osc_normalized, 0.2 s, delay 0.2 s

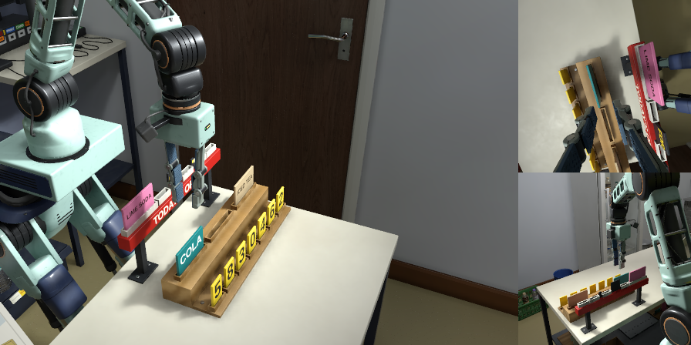R 486 -149 195, -1 0 -100, -100 0 1, 30. Camera 933 -853 783, -33 77 -55, 92 40 1

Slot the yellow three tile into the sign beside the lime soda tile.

[0.186, 0.077, -0.176, 0.000, 0.000, 0.000, 0.56]
